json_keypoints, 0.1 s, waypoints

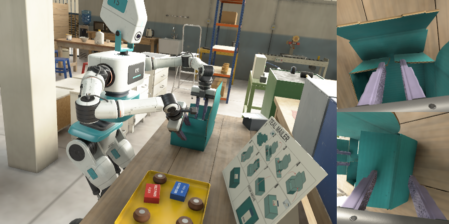R 475 -159 95, 16 71 -68, -1 -69 -72, 64. L 488 115 82, -2 0 -100, 100 -1 -2, 30. Base. Camera 717 -1333 579, -26 91 -32, 95 30 9
{"right": {"points": [456.6, -244.5, 176.8, 476.0, -129.8, 125.5, 475.0, -188.0, 64.4]}, "left": {"points": [490.2, 115.2, 201.8, 513.1, 115.1, 81.5, 463.6, 115.6, 82.2]}, "base": [0.0, 0.0, 0.000]}

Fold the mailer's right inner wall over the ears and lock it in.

{"right": {"points": [457.0, -229.8, 172.8, 476.9, -114.9, 122.0, 475.7, -172.9, 60.6]}, "left": {"points": [492.8, 116.0, 192.5, 515.9, 115.9, 72.0, 464.6, 116.4, 73.1]}, "base": [0.1, 0.0, 0.000]}
